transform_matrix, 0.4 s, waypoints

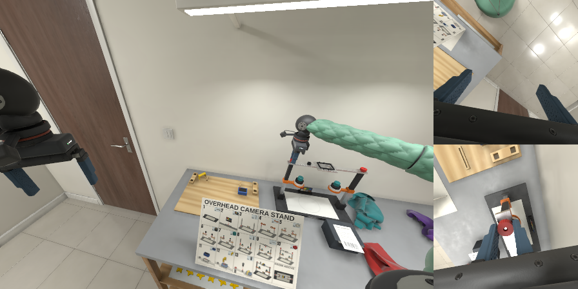R 642 -617 327, 1 2 -100, 83 -56 0, 25. L 499 252 538, 0 0 -100, 0 100 0, 110. Base. Camera 147 -29 796, 83 -25 -50, -29 -96 0
right matrix: 0.564 0.825 0.011 0.642 0.825 -0.564 0.023 -0.617 0.025 -0.003 -1.000 0.327; gripper: 0.025
left matrix: -1.000 0.000 -0.002 0.499 0.000 1.000 0.002 0.252 0.002 0.002 -1.000 0.538; gripper: 0.110
base: 0.000 0.000 0.000

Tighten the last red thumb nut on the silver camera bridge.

right matrix: 0.712 0.702 0.013 0.642 0.702 -0.712 0.023 -0.616 0.025 -0.007 -1.000 0.328; gripper: 0.000
left matrix: -1.000 0.000 -0.001 0.499 0.000 1.000 0.001 0.252 0.001 0.001 -1.000 0.538
